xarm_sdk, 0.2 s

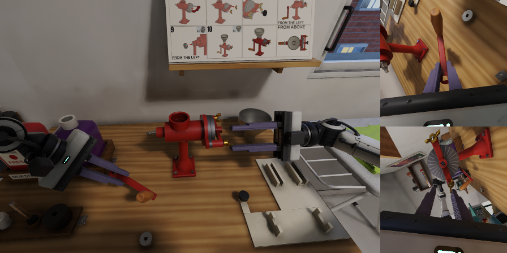R 469 -159 187, 2 100 0, -50 1 -87, 42. L 457 158 76, 15 -58 -80, -68 53 -51, 17. Base. Head -6 38. Camera 156 -9 479, 79 -8 -61, -10 -100 0
right.set_servo_cartesian([469.0, -158.9, 187.3, -90.1, 30.1, -1.2])
right.set_gripper_position(278)
left.set_servo_cartesian([457.0, 158.5, 76.4, -147.4, -18.4, -139.5])
left.set_gripper_position(115)
base.move(0.0, 0.0, 0.0)
head.move(-5.7, 37.8)

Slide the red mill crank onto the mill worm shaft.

right.set_servo_cartesian([477.2, -159.1, 203.2, -89.9, 30.1, -0.9])
right.set_gripper_position(277)
left.set_servo_cartesian([466.8, 152.6, 83.2, -143.1, -13.8, -146.7])
left.set_gripper_position(0)
head.move(-5.7, 37.9)
